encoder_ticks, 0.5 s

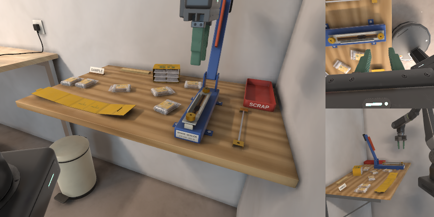R joints -23 26 84 0 70 57, 514 122 215, -1 0 -100, -57 -83 0, 38. Torso joints 470. Base. Camera 355 -268 309, 18 86 -47, 98 -20 1
1787,2341,3006,2051,2847,2700,38,470,0,0,2048

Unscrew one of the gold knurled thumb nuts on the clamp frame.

1787,2339,3007,2051,2846,2700,38,470,28,15,2048
